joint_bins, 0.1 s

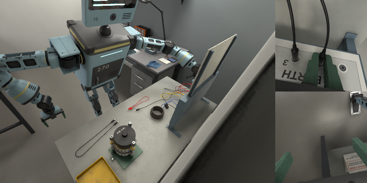R joints 85 108 -147 130 -165 32 -118, 31 -447 717, -1 2 -100, 0 100 2, 110. L joints 102 61 -101 55 103 -44 -10, 616 591 862, 46 -1 -89, 1 100 0, 11. Torso joints 447. Base. Camera 815 -447 1563, -50 56 -66, 69 72 9

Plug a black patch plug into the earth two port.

128 128 128 128 128 128 128 255 128 128 128 128 128 128 128 1 128 128 128 128
